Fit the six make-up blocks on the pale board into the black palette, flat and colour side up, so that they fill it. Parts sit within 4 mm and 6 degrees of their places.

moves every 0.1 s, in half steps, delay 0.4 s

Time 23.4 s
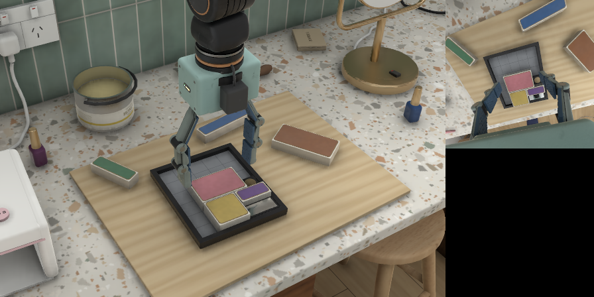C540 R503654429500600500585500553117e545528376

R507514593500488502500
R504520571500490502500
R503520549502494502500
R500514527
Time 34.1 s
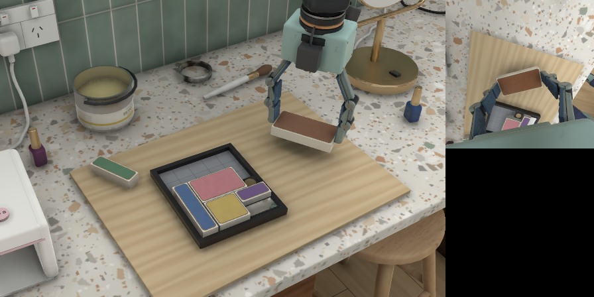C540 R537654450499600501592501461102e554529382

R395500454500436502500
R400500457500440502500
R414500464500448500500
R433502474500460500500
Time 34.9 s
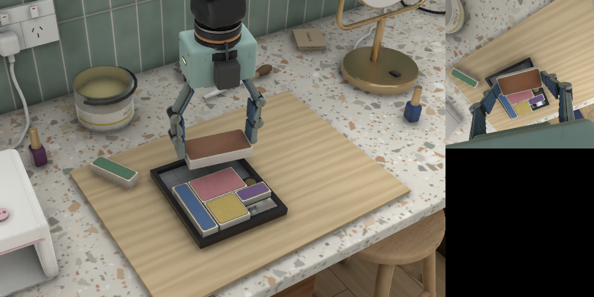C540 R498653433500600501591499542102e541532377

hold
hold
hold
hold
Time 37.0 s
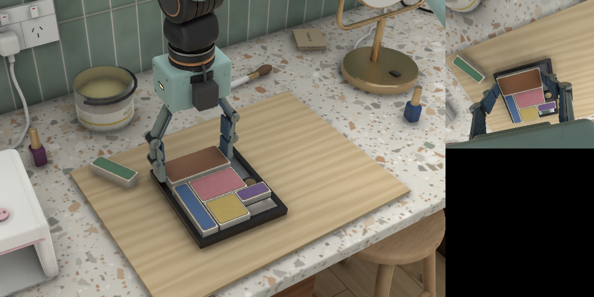C540 R493661431500600500587500550102e539537379

R500502500500500500510
R500502500500500500508
hold
hold
R500498500
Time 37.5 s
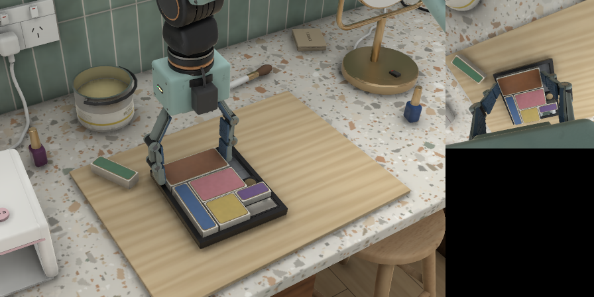C540 R493661431500600500587500550102e538537379

R500488500
R500474500500500500479
R492470500500508500500
R480474500500520500500
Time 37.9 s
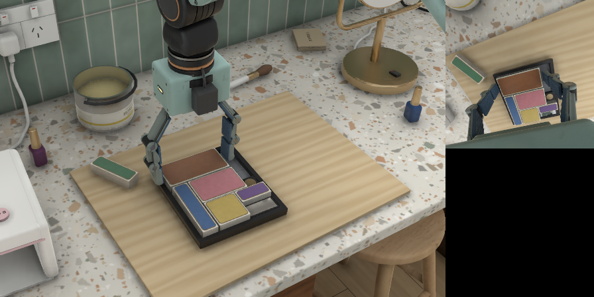C540 R493661431500600500587500550110e538537379

R459484501500540500500
R441494501500558500500
R429500502500570500500
R425500503502574500500
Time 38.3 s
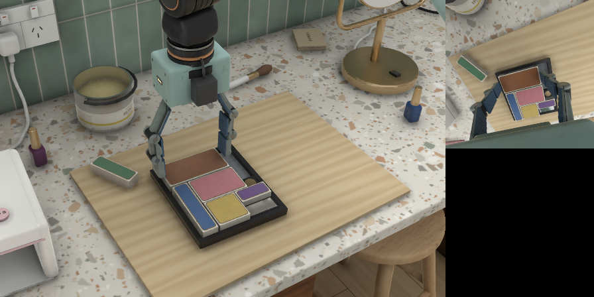C540 R492656431500600501589500546089e538535377

R427502502502572500500
R429506502500570500500
R445510502500556500500
R459512501502540502500
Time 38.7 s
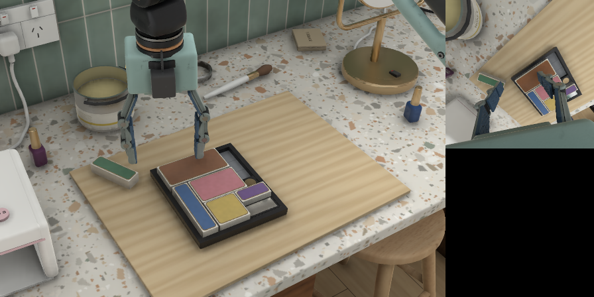C540 R478655432500600500600500502089e528543374

R478510501502522502500
R492506502500508502500
R498502500
hold
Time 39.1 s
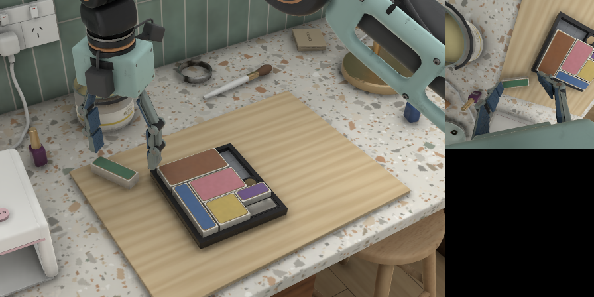C540 R464656432500600501588500453089e520554373

R500500500500500500500
hold
hold
hold
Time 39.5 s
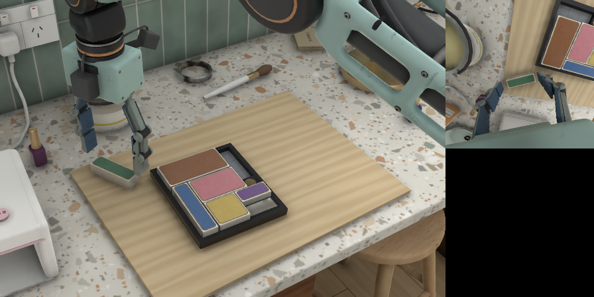C540 R462657432500600501587501450089e520555373

R500508498
R502516498
R502518498
R500514500500500500482
R498510500
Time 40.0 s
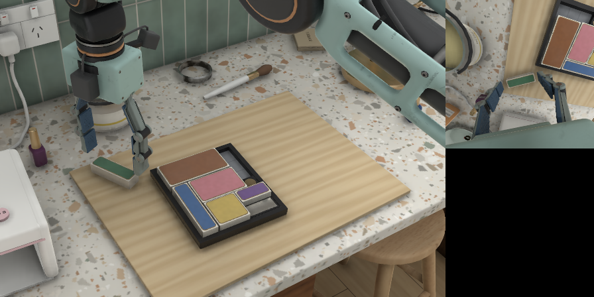C540 R462657432500600501587501450089e520555373

R498506500
R500504500
hold
R500504500500500500494
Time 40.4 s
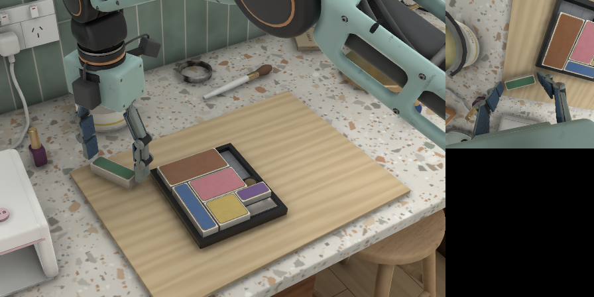C540 R463661432500600501587500450081e519557373

hold
hold
R502484500
R502464500
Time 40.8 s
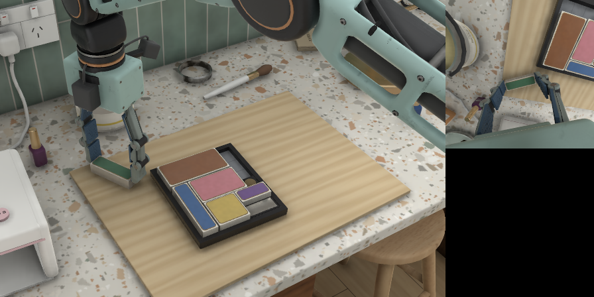C540 R462661432500600501587500450076e519557374

R504454501500502500500
R511464502500504500500
R536476504500512500500
R565486508500520500500
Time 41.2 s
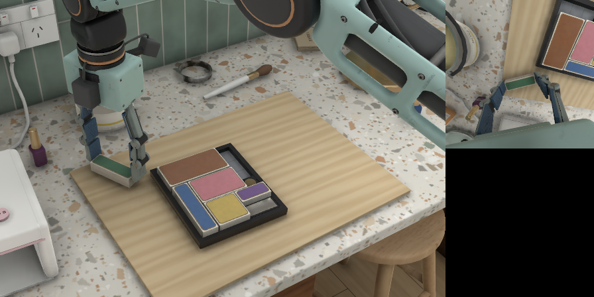C540 R463657432500600501587501450076e520554373

R590492510498528500500e529446491
R601498512498532500500e531450493
R609500512500534498500e536452496
R609500512500534498500
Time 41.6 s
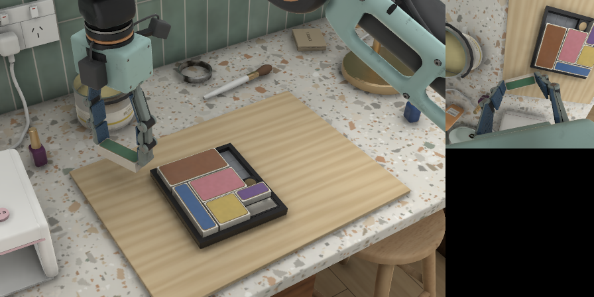C540 R471652433499600501582501442076e524546371

R603500510500532498500
R590500508500528498500
R567502507500522498500
R546506506500516498500
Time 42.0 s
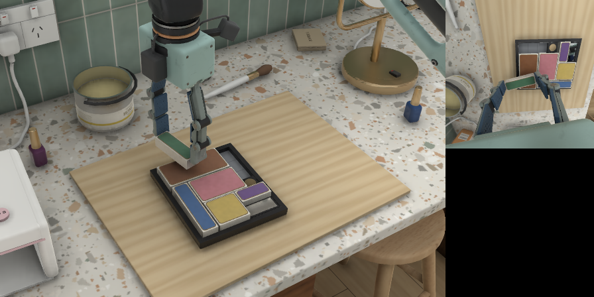C540 R497651436499600501562501422076e532535370

R523510503
R508512500
R500510500
R498506500
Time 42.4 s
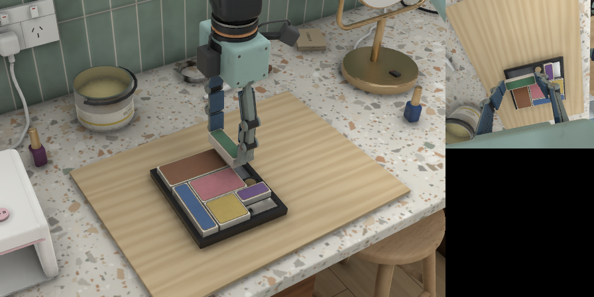C540 R509652437500600500550501414076e537531371

hold
R500500500
hold
hold
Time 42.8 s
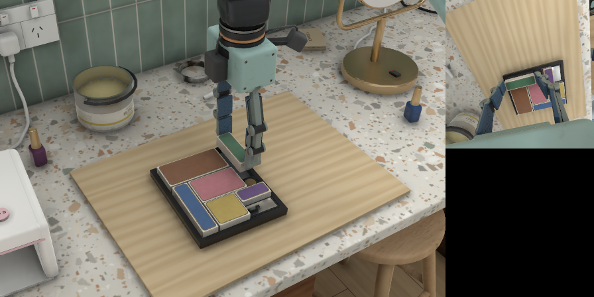C540 R510654437500600500550500413076e536532372

hold
R500500502
R502500502
R502504502498500500500
R502508500
R500512500
R498512498
R496510499
